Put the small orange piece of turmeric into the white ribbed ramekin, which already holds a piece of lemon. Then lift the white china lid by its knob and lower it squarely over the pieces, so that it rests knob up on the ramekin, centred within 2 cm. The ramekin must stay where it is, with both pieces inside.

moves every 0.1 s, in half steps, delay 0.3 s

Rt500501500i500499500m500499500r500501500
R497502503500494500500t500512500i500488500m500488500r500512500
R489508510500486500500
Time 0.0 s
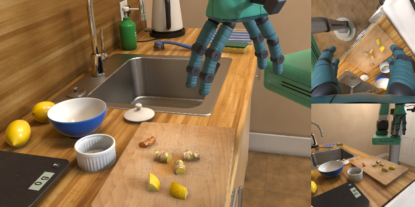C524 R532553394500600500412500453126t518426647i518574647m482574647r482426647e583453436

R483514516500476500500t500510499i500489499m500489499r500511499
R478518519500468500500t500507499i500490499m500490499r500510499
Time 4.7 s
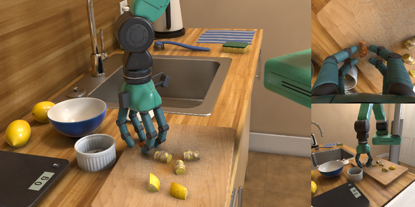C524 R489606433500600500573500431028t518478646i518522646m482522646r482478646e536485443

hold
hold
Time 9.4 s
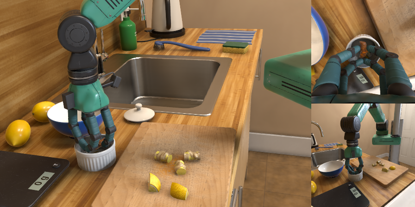C524 R462602428500600500573500431014t518486647i518516647m482507644r482493644e526502442

R515448537t500491500i500507500m500514502r500486502
R526456567t500495500i500504500m500512502r500488502
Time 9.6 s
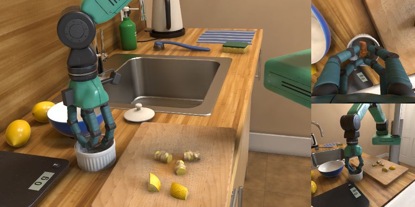C524 R462601428500600500573501431017t518485647i518517647m482508644r482492644e526501442

R534476592t500499500
R538490605r500496501
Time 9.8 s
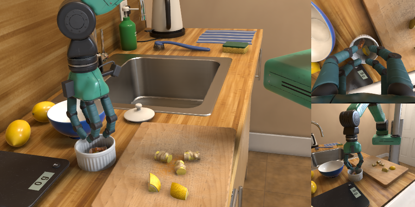C524 R462595431500600500573501431030t518478647i518524646m482515645r482485645e527498443

R540498608
R540500606
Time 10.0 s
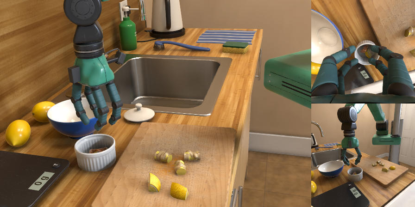C524 R465591438499600500572501431034t518475646i518525646m482523646r482478646e530492446

R539502603
R537506601m500501500
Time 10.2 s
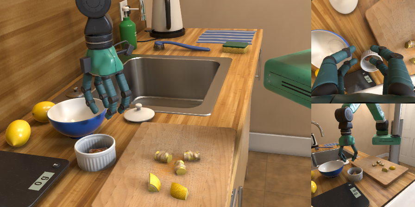C524 R470590450499600500573500431034t518475647i518525646m482524646r482476647e533487452

R534514592
R526526567
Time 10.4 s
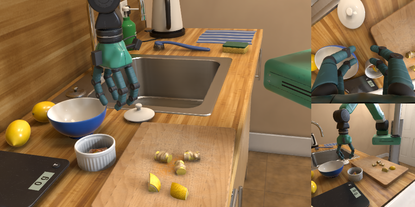C524 R474590461500600500573500431034t518475647i518525646m482524646r482475647e535484459

R515534539
R506524516
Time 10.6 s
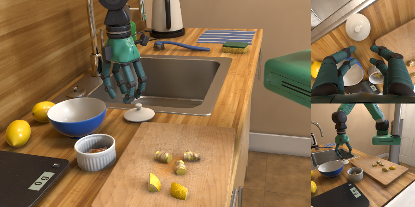C524 R478591471500600500573500431034t518475647i518525646m482525646r482475647e537482465

hold
R500500500
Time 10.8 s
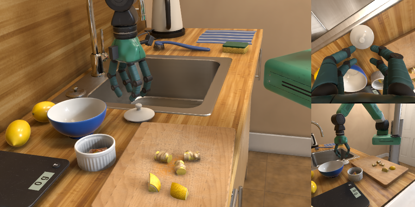C524 R480594477500600500573500431034t518475647i518525646m482525646r482475647e537481469

hold
hold
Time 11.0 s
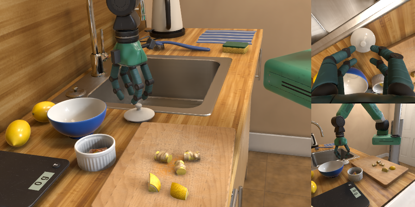C524 R481596479500600500573500431034t518475647i518525646m482525646r482475647e536483471

hold
R500512500
R500522500
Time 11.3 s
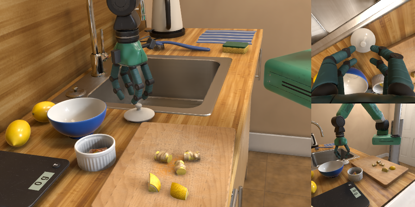C524 R481596479500600500573500431034t518475647i518525646m482525646r482475647e536483471

R500530500
R499532502
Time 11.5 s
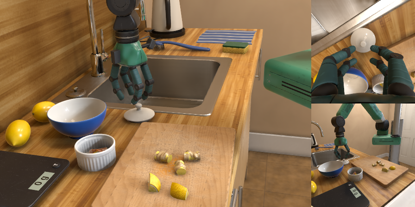C524 R481596479500600500573501431034t518475647i518525646m482525646r482475647e536483471

R500530500
R498522499
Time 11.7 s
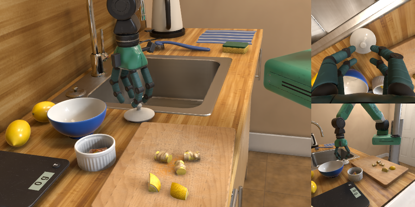C524 R481599479500600500573500431034t518475647i518525646m482525646r482475647e535484471

hold
R500504500
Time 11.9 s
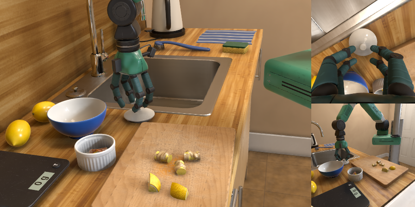C524 R481603479500600500573500431034t518475647i518525646m482525646r482475647e534486471

hold
hold
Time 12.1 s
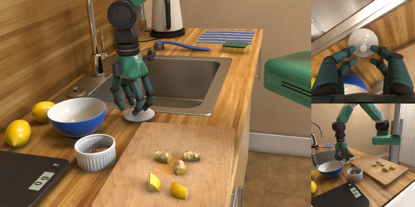C524 R481605479500600500573500431034t518475647i518525646m482525646r482475647e533488471

Rt500512500i500489500m500489500r500512500
hold
Rt500511500i500489500m500489500r500511500
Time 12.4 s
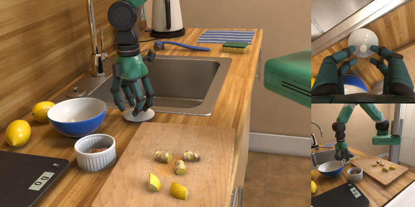C524 R481605479500600500573500431034t518475647i518525646m482525646r482475647e533488471

Rt500502500i500495500m500495500
Rt500504498i500495498m500497498r500504498
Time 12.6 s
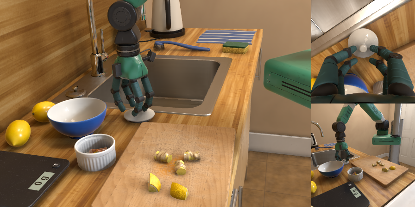C524 R481605479500600500573500431030t518477647i518524646m482523646r482477647e533488471

Rt500510495i500486494m500489495r500512494
Rt500517492i500478489m500481490r500520489
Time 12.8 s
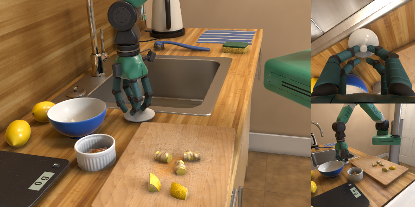C524 R481605479500600500573501431017t518485647i518518647m482514647r482486647e533488471

Rt500518492i500476489m500481491r500520490
R500488500i500476489r500515493
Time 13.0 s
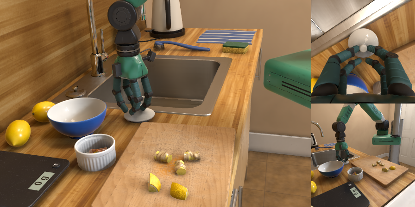C524 R481605479500600501573501431017t518484647i518517647m482513646r482488647e533488471

R500468500
R498444493
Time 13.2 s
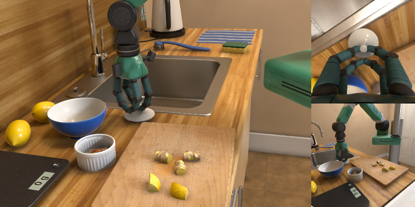C524 R481605479500600500573500431014t518486646i518516646m482507643r482495642e533488471

R494426484
R485422463
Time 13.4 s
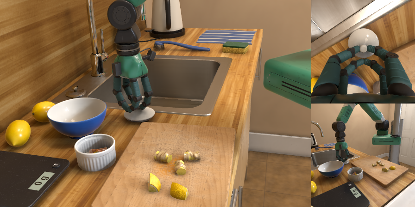C524 R480603479500600500573501431014t518486646i518516646m482506643r482496643e533487471

R475430438
R466452417
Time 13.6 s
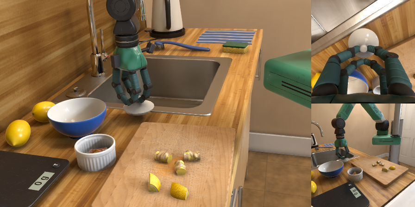C524 R480597478500600500572501431014t518486646i518516646m482507643r482496643e535484470

R463476405
R461492399
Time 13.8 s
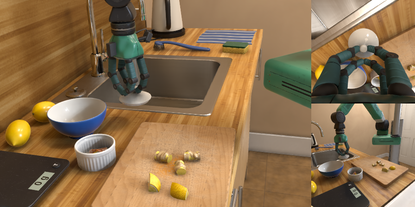C524 R478589473500600500572501431014t518486646i518516646m482507643r482496643e538481468

R459498398
R459500398
